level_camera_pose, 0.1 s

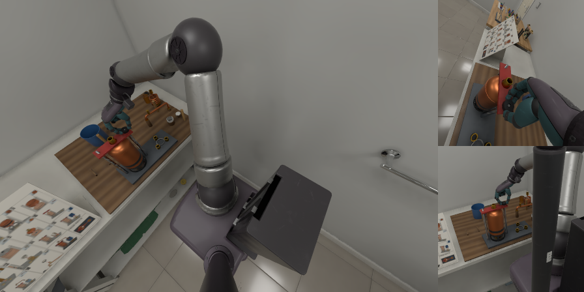R -405 519 394, 1 100 0, -87 0 -50, 21, tips 14 28 124, 24 64 125, 5 64 125, -10 40 60, -21 40 54. Base. Camera 1548, 0 86 51, 100 0 0
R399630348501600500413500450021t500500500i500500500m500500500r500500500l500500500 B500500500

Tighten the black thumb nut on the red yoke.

R399630349500600499401500510006t504528490i498488495m500487495r500501497l500501498
